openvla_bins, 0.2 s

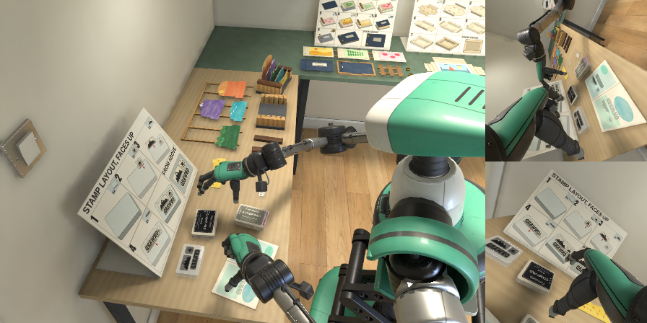R -72 101 1013, -28 70 65, -95 -29 -10, 95, tips 15 -8 124, 24 102 125, 7 102 125, -10 40 66, -22 40 59. L -24 243 808, -52 52 68, -12 74 -66, 71, tips 15 12 123, 15 -105 124, 6 -44 74, -10 -40 66, -21 -39 59. Base. Camera 878, 0 -72 -70

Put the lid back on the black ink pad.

133 120 127 126 123 136 253 128 128 128 128 128 128 128 128 128 128 128 128 128 128 128 132 128 126 128 128 128 189 128 128 128 128 128 128 128 128 128 128 128 128 128 128 128 128 128 128
